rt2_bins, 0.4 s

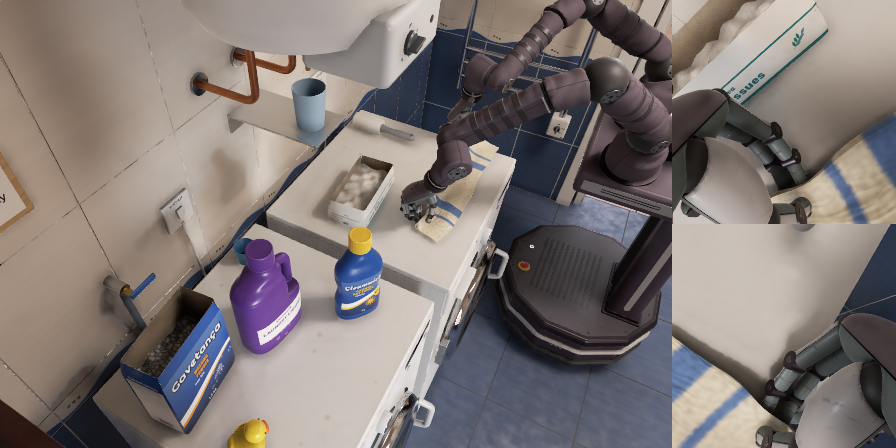R 530 198 873, -50 0 -87, 87 -1 -50, 3, tips 15 21 139, 23 39 139, 5 39 139, -9 36 58, -23 35 52. L 526 598 870, -21 -1 -98, -98 -4 21, 9, tips 16 -25 140, 24 -47 141, 6 -52 141, -9 -32 70, -22 -32 62. Camera 244 1578 1899, 34 -59 -73, -87 -50 0

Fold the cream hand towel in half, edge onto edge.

0 128 128 128 128 128 128 255 128 128 128 128 128 128 128 128 128 128 128 128 128 128 128 127 128 128 128 128 128 255 127 129 128 128 129 128 128 134 128 128 128 128 128 128 128
